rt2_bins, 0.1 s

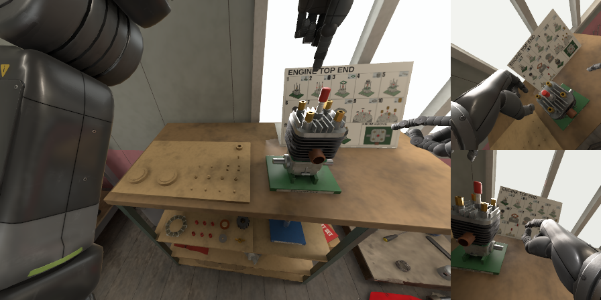R 528 -193 178, 29 49 -82, 92 9 38, 0, tips 33 78 94, 29 110 121, 5 40 64, -10 38 59, -22 37 55. L 555 15 342, 0 0 -100, -100 3 0, 17, tips 15 -24 124, 15 -69 125, 7 -43 74, -10 -40 66, -21 -40 59. Base. Head 25 30. Camera 169 36 409, 68 37 -64, 41 -91 -8

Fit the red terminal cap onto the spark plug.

0 128 128 128 128 128 128 255 128 128 128 128 128 128 128 128 128 128 128 128 128 128 128 124 141 133 128 128 128 210 128 128 128 128 128 128 128 128 128 128 128 128 128 128 128 128 128 128 128 128
